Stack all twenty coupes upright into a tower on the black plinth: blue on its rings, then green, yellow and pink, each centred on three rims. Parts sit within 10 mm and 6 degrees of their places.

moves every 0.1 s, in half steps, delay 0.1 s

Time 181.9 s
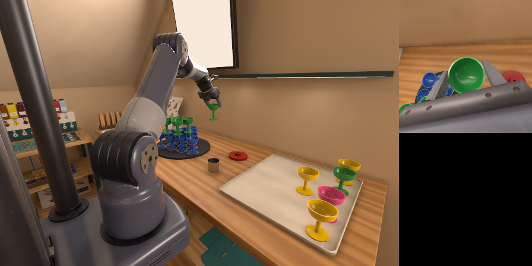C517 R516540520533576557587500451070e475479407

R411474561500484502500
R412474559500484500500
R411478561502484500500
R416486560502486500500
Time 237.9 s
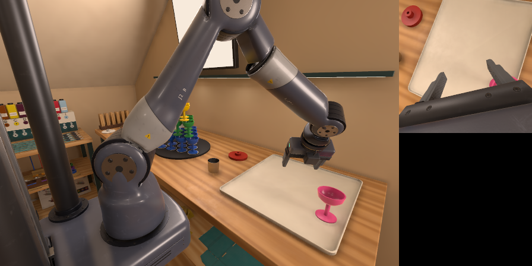C517 R586573384514582555597500475087e513467347

R564524424500508498500
R551518437500506498500
R535512455
R518506478
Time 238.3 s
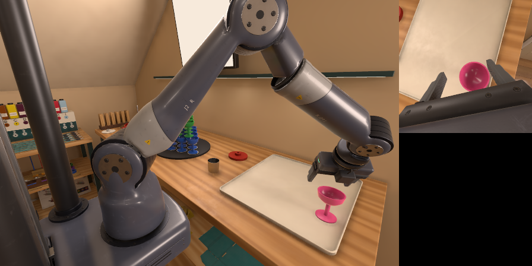C517 R599578369517582555596500471087e523475339

R505502494498502500500
hold
R498498500
R498500500
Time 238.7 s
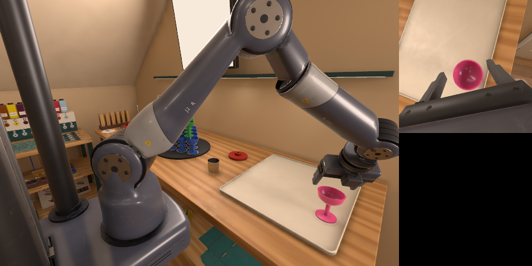C517 R600579368517582554595500470087e524476338

R498514502502500500500
R498530504
R498536502
R498532500500502498497
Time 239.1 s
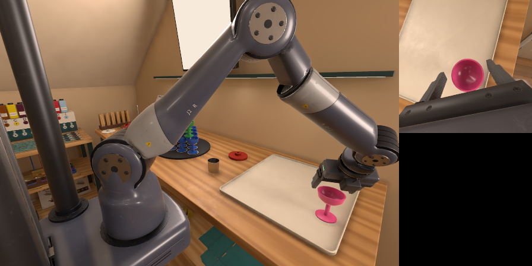C517 R600583368517582555595500470087e526478338

R498522500
R498510500500500500500
hold
hold
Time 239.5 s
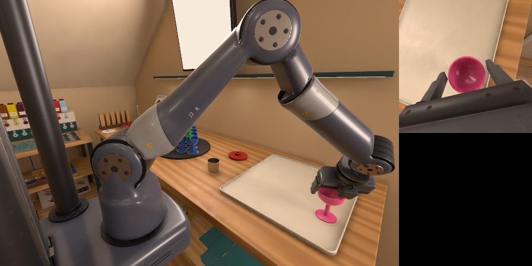C517 R600588368518582555595500469084e528481338

R498498500500500500481
R498500500
hold
hold
